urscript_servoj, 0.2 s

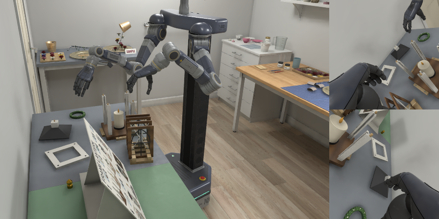R joints -14 51 10 66 7 -78 -51, 669 -82 1025, 25 -20 -95, 64 77 1, 96, tips 15 -10 124, 21 102 125, 4 104 125, -12 104 122, -28 102 103. L joints 59 65 -46 85 74 -85 -28, 554 333 1139, 15 -3 -99, -80 59 -14, 64, tips 15 -7 125, 21 -87 125, 4 -86 126, -12 -87 122, -27 -89 109. Torso joints 661. Base. Camera 1233 1448 1647, -54 -73 -42, -81 59 2
servoj([-0.2444, 0.8894, 0.1738, 1.1522, 0.1256, -1.3619, -0.8858]) # right
rq_move(0) # right
set_thumb([0.015, -0.010, 0.124]) # right
set_index([0.021, 0.102, 0.125]) # right
set_middle([0.004, 0.104, 0.125]) # right
set_ring([-0.012, 0.104, 0.122]) # right
set_little([-0.028, 0.102, 0.103]) # right
servoj([1.0300, 1.1404, -0.7949, 1.4761, 1.2930, -1.4907, -0.4920]) # left
rq_move(85) # left
set_thumb([0.015, -0.007, 0.125]) # left
set_index([0.021, -0.087, 0.125]) # left
set_middle([0.004, -0.086, 0.126]) # left
set_ring([-0.012, -0.087, 0.122]) # left
set_little([-0.027, -0.089, 0.109]) # left
set_torso([0.661])
set_base([0.000, 0.000, 0.0000])

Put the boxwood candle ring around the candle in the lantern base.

servoj([-0.2436, 0.8242, 0.1472, 1.1425, -0.0055, -1.2202, -0.7906]) # right
set_index([0.021, 0.104, 0.126]) # right
set_ring([-0.013, 0.105, 0.122]) # right
servoj([1.0084, 1.1727, -0.7551, 1.3196, 1.4157, -1.5480, -0.7086]) # left
set_base([0.000, 0.000, -0.0001])
